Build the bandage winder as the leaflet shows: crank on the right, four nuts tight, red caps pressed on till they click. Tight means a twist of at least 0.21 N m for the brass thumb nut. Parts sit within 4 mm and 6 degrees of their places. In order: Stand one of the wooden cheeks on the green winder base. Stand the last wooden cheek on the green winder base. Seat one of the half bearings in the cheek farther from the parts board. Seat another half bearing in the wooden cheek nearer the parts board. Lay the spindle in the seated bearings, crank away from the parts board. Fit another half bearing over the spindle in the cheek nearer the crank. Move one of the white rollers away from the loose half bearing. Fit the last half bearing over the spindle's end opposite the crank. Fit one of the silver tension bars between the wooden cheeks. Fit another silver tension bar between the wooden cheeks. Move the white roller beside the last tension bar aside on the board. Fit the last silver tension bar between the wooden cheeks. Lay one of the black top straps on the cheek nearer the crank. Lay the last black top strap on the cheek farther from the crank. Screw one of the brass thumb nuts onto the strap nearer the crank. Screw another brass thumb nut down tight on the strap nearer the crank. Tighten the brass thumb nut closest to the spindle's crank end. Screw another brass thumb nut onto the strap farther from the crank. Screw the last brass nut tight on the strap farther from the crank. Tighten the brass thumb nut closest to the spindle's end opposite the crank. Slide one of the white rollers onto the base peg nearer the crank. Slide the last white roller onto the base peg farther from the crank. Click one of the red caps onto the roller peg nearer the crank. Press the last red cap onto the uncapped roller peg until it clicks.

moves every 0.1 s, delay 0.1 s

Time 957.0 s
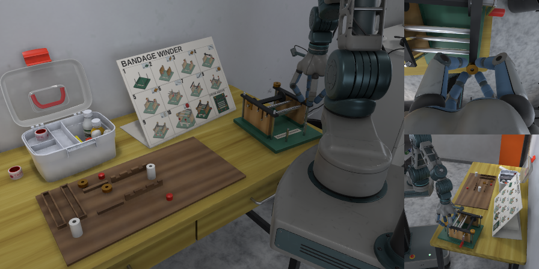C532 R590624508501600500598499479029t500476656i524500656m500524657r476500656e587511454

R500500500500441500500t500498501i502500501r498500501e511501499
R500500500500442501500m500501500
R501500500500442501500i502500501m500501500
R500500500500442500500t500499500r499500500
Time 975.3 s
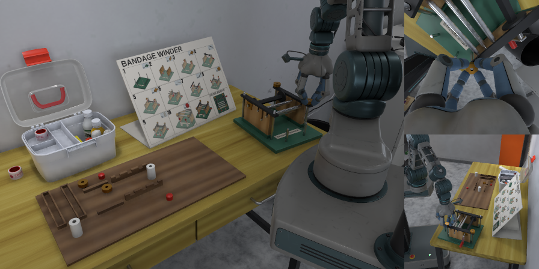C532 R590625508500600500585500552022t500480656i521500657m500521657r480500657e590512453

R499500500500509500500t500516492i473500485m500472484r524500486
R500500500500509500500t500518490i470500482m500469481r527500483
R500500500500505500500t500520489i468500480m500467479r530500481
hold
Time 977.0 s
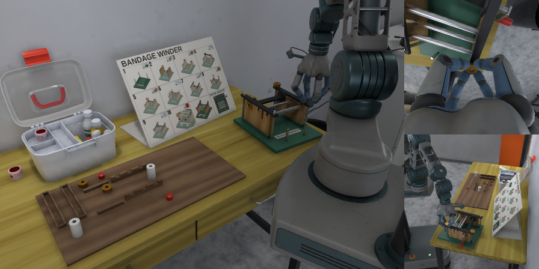C532 R590625508501600500600499502019t500481655i519500656m500520657r481500656e589512454

R500500500500516501500
R500500500500529500500
R500501500500523500500
hold
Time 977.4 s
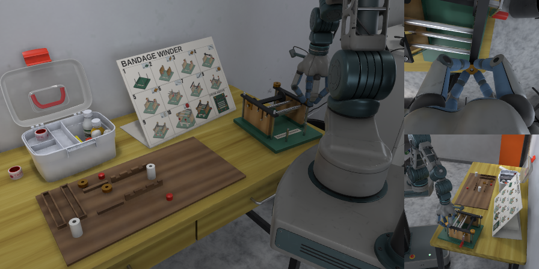C532 R590625508500600500598500482019t500481655i520500656m500520657r481500656e588511454

R500500500500503500500
hold
Rt500514493i476500486m501475485r523500486
Rt500505498i492500496m500491496r508500496
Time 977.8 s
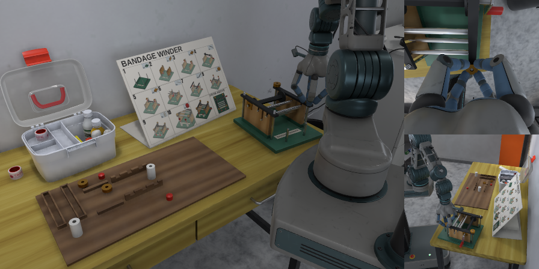C532 R590625508501600500597500475020t500481656i520500656m500520657r481500656e587511454

Rt500499500i501500500m500501500r499500500
Rt500497500i503500500m500503500r497500500
R500501500t500495500i505500500m500505500r495500500
Rt500493500i506500500m500507499r493500500
Rt500494501m500506500
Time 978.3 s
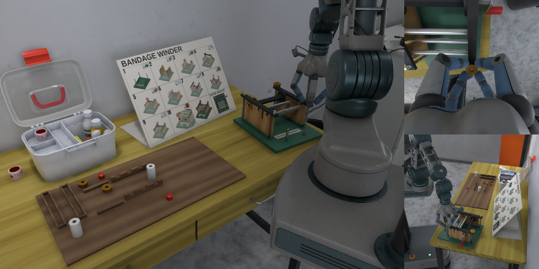C532 R590625508501600500596500473027t500478656i523500657m500523657r477500657e587511454

Rm500503500r496500501
Rt500499501i502500501
hold
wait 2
R500491500500496500500
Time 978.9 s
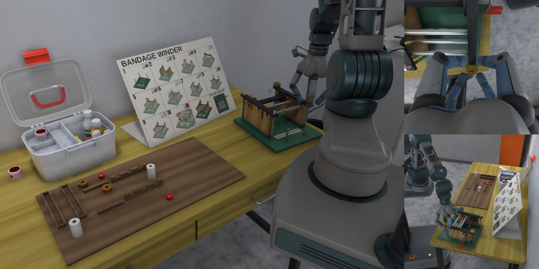C532 R590625508500600500596500473037t500472657i529500658m500528657r471500657e587511454

R499482501500491500500
R496483506500482500500
R492490513500471500500
R489496520499459500500
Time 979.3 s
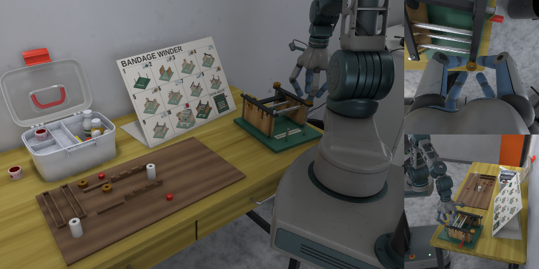C532 R589619510500600501600500493037t500472657i529500658m500528657r471500658e587510452

R487499524499451500500
R486500524500447500500
R486500524500445500500
R487500523500444500500
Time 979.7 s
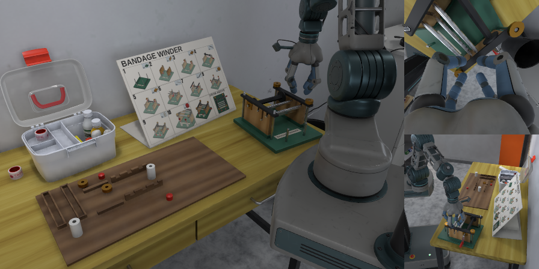C532 R584619520500600500579500562037t500472657i529500658m500528657r471500658e586513458

R487500523500444500500e500512516
R487500523500444500500
R487500523500444501500
R486501524500445501500
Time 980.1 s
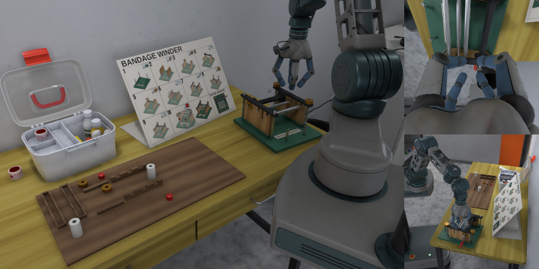C532 R578618530500600499507500600037t500472657i529500658m500528657r471500658e585519466

R486501524501447500500
R486500524501453500500
R487500522501461500500
R490503517500474500500
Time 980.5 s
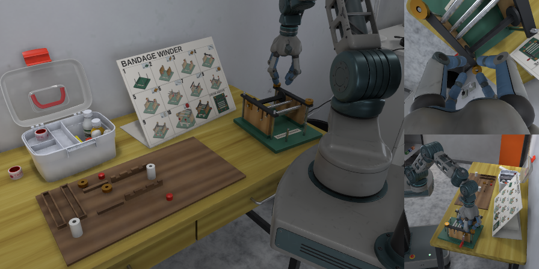C532 R572619540500600500438500578037t500472657i529500658m500528657r471500658e582525473

R494505511500486500500
R497504505501494500500
hold
hold
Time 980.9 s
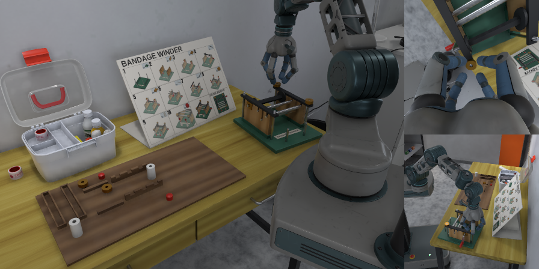C532 R570620544500600500423500564037t500472657i529500658m500528657r471500658e580530478

hold
hold
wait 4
R501504501
R501509501
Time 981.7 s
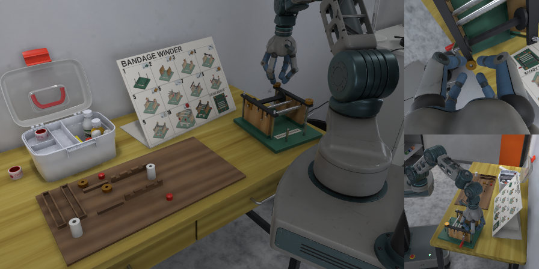C532 R570620544500600500424500564037t500472657i529500658m500528657r471500658e580529477

R500511501
R500509500
R500505500
hold
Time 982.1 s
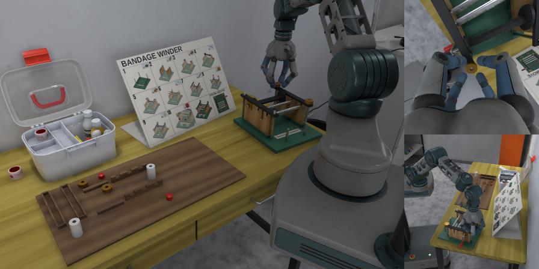C532 R570624545500600500423500564037t500472657i529500658m500528657r471500658e580531479

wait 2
Rt500504500i494500500m500496500r505500500
hold
Rt500504500i494500500m500496500r505500500
Rt500504500i494500500m500496500r505500500
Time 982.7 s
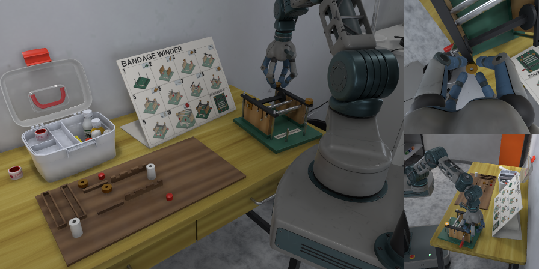C532 R570625545500600500424500564032t500475657i525500658m500526657r474500658e580531479

Rt500504500i496500500m500496500r505500500
Rt500504500i499500499m500496500
Rt500502499i494500497m500496498r504500498
Rt500506497i487500494m500491496r510500495
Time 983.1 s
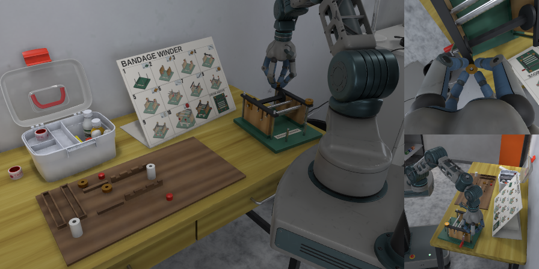C532 R570624545500600500424500564024t500478658i522500658m500521657r479500658e580531479

R500500500500511500500t500507496i486500494m500491495r511500494
R500500500500532500500t500506497i488500494m500492496r509500495e500501500
R500500500500548500500i488500494r510500495
R500499500500552500500t500507496i486500493m500491495r511500494
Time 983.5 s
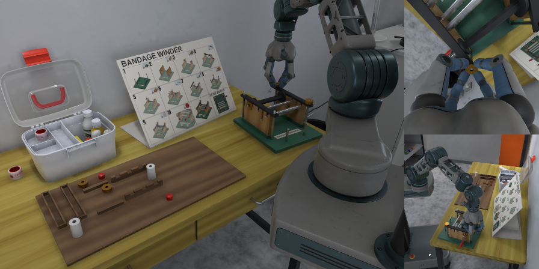C532 R570625545500600500447500585022t500479657i520500657m500520656r480500657e580531479

R500499500500553500500t500509496i483500492m500488494r515500493
R500499500500553500500t500511495i480500490m500485492r517500491
R499499500500553500500t500511494i479500489m500484492r518500490
R499499501500553500500
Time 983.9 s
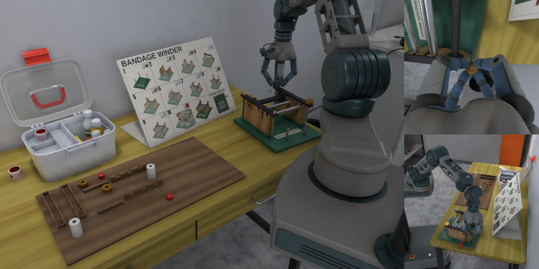C532 R570625545500600500522500597021t500480656i520500657m500519656r480500656e578530479

R500499501500541500500r519500490
R500499500501520500500
hold
hold
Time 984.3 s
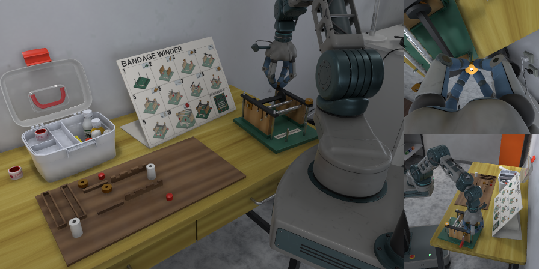C532 R570625545500600500564500576020t500480656i520500657m500519656r480500656e576529479

R499499501500524500500t500513494i476500487m500481490r522500488e501501501
R499499501500545500500t500518491i469500481m500474484r529500482
R499499501500534500500t500519490i468500480m500473483r530500481
R499499501500513500500
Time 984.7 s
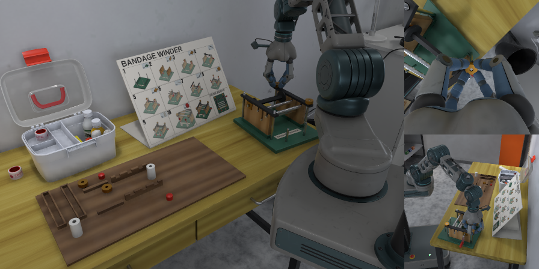C532 R570625545500600500588500547020t500480656i519500657m500519656r480500656e576529479

Rr531500480
hold
R499499501500504500500
R500499501500524500500
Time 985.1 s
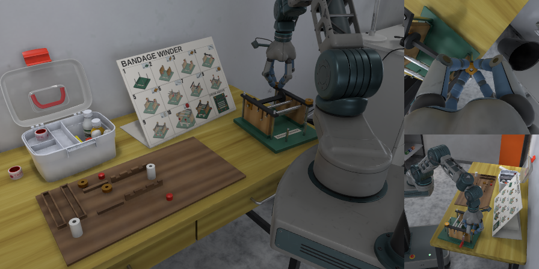C532 R570625545500600500591500542020t500480656i519500657m500519656r480500656e576529480

R500499501501542500500
R499499501501533500500
hold
hold
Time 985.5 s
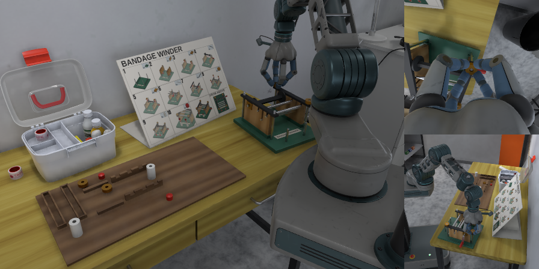C532 R570625545500600500600500501019t500481655i519500657m500519656r480500656e575529479

R499499501500501500500
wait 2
R500499501500525500500
R500499501500545500500
R499499501500534500500
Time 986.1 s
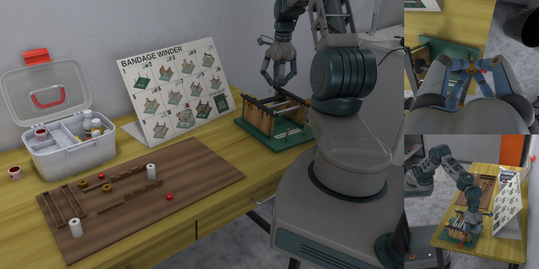C532 R570625545500600500599500487019t500481655i519500657m500519656r480500656e574529480

R499499500501514500500
hold
hold
R500499501500516500500
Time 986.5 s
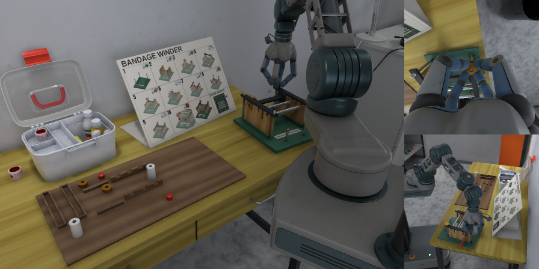C532 R570625545500600500591500459020t500481655i519500657m500519656r480500656e573528479

R500499501500530500500
R500499500500523500500
R500499500500510500500
hold
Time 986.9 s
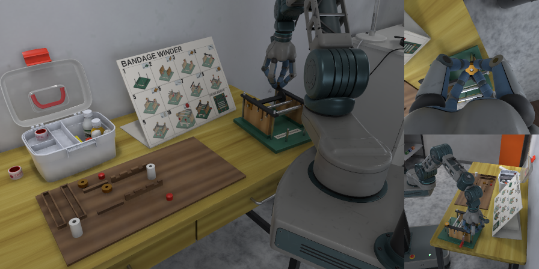C532 R570625545500600500578500437020t500481655i519500657m500520656r480500656e572528480

hold
Rt500513493i475500485m500478488r524500486
Rt500505498i491500496m500492497r509500496
Rt500499500i501500500m500501500r499500500
Rt500497500i503500500m500503500r497500500
Rt500495500i505500500m500504500r496500500
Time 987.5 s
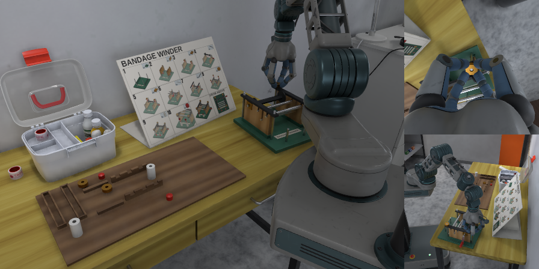C532 R570625545500600500577500436021t500480656i520500657m500521656r479500657e572528480

Rm500503499
Rt500499500
Rt500499500i504500500m500502500r497500500
Rt500498501m500502501
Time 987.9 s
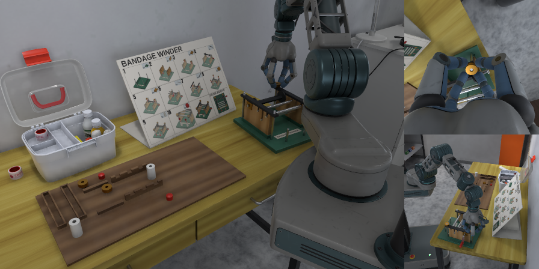C532 R570625545500600500576500435031t500475656i524500657m500525656r475500657e572528480

Rt500497501i503500500m500503501
Rt500497501r498500500
Rt500498501m500502501
hold
R500499500
R500492500500499500500e504498498
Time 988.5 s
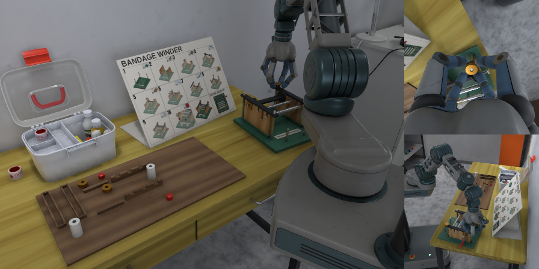C532 R570625545500600500576500434037t500472657i528500657m500528657r472500657e572528480

R500485500500495500500
R500485500500483500500
R500489500500470500500
R503492500500462500500
